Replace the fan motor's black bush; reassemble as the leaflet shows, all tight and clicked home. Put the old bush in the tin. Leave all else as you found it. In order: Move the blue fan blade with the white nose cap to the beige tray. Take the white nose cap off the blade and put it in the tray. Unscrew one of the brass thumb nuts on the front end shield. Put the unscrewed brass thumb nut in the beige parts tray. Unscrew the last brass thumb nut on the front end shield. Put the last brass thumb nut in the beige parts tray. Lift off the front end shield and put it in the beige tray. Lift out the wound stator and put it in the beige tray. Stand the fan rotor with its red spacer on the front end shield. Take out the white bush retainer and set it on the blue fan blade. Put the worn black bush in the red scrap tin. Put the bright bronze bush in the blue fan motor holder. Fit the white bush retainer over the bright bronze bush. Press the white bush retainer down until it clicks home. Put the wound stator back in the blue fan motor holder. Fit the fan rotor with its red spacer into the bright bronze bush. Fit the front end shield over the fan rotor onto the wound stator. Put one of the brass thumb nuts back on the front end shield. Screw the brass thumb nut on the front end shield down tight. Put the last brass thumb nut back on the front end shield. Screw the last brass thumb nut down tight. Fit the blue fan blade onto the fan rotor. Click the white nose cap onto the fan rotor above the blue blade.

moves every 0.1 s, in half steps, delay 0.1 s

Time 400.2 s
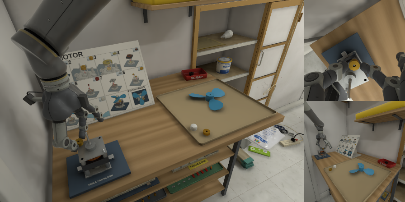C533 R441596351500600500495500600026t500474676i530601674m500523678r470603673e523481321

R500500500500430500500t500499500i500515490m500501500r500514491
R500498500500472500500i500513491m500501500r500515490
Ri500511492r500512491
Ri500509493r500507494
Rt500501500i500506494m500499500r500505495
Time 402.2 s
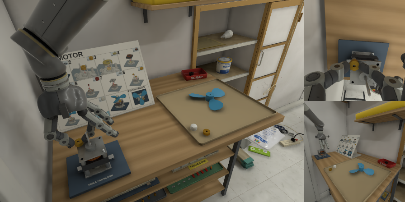C533 R441596351500600500592500538019t500478675i530605671m500520677r470603673e520482313

Ri500493504
Rt500511496i500496502m500482493
R500500500500498500500t500505498i500500499m500492497r500502499
R500500500500496500500t500499500i500504498m500501500r500501500
R500500500500466500500t500498500m500502500
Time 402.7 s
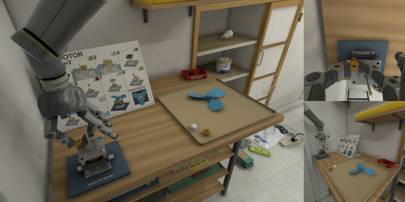C533 R441596351500600500592500538019t500478675i530598675m500520677r470603674e520482313

R500500500500424500500t500498500
R502500502500400500500r500499500
R502500500500394500500t500499500i500503498m500501500r500502499
R502500500500392500500t500499500r500501500
R500498500500392500500m500501500r500500501
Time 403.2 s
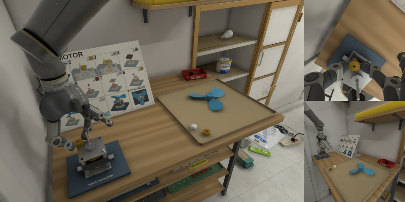C533 R441596351500600500537500593024t500475675i530603673m500523677r470604673e522481318

R500498500500396500500r500501499
R500498500498398500500i500508495r500509494
R500498500498426500500t500499500i500513491m500501500r500513491
R500500500500468500500i500513491r500512492
Rt500499501i500511492m500501501r500513490
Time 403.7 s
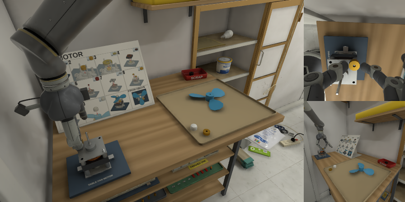C533 R441596351500600500454500589026t500474675i530613666m500524677r470612668e524481322

Rt500499501i500508494r500510492
Ri500507494r500509492
R502500500500502500500t500505500m500495500
R502500500500504500500
Rt500505500i500501499m500495500
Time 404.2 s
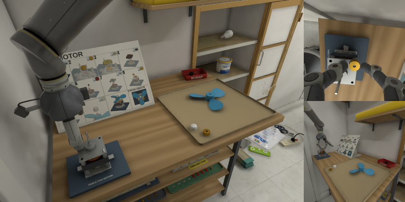C533 R441596351500600500455500589025t500475676i530624657m500523678r470621660e524481322

R500500500500504500500t500502499i500499501m500496498r500503497
R500500500500530500500t500506497i500494505m500488495r500500499
R500500500500572500500t500512495i500493506m500481492r500496503e497502493
R500500500500598500500t500513495i500492506m500480492r500493505
R500500500500606500500t500514495i500492506m500479492r500494505
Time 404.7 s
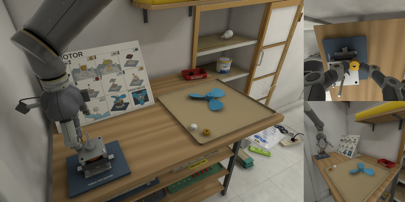C533 R441596351500600500491500600020t500477675i530619661m500520677r470616665e523482320

R500500500500608500500i500492506r500496503
R500500500500608500500i500492505r500499501
R500500500502606500500i500492505r500498501
R500504500500604500500i500492505
R500506500500578500500t500508497i500492505m500487495
